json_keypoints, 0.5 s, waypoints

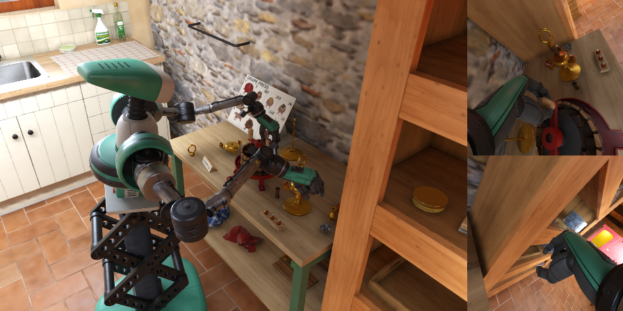R 555 -399 1060, 36 -21 -91, 79 -45 42, 18, tips 15 24 124, 15 70 126, 6 43 74, -10 40 66, -21 39 60. L 598 105 954, 0 0 -100, -68 74 0, 16, tips 15 -30 125, 24 -61 125, 6 -61 126, -10 -43 56, -22 -42 51. Base. Camera -2 -1305 1889, 25 80 -55, 95 -30 -1
{"right": {"points": [512.0, -373.7, 1169.3, 539.9, -390.7, 1052.3, 569.8, -407.8, 1068.1], "thumb": [14.8, 23.7, 124.1], "index": [15.2, 70.0, 125.7], "middle": [6.3, 43.1, 73.7], "ring": [-9.8, 39.9, 66.2], "little": [-21.1, 39.3, 59.9]}, "left": {"points": [598.4, 105.6, 1074.3, 586.4, 118.2, 954.2, 610.6, 91.9, 954.4], "thumb": [14.5, -30.4, 124.6], "index": [24.0, -60.8, 125.4], "middle": [6.0, -61.5, 125.6], "ring": [-9.9, -43.1, 55.8], "little": [-21.7, -41.9, 50.9]}, "base": [0.0, 0.0, 0.000]}

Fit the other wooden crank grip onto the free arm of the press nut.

{"right": {"points": [511.9, -373.4, 1169.5, 539.9, -390.4, 1052.5, 569.7, -407.5, 1068.2], "thumb": [14.7, 23.8, 124.1], "index": [15.0, 69.0, 125.7], "middle": [5.9, 43.5, 73.1], "ring": [-9.9, 39.8, 66.1], "little": [-21.7, 39.4, 59.4]}, "left": {"points": [598.0, 106.0, 1069.5, 591.1, 113.2, 949.5, 605.1, 97.9, 949.6], "thumb": [16.5, -45.3, 119.6], "index": [22.7, -53.8, 123.5], "middle": [6.0, -54.5, 122.6], "ring": [-10.0, -43.4, 55.6], "little": [-21.1, -41.1, 51.7]}, "base": [-0.1, 0.0, 0.000]}
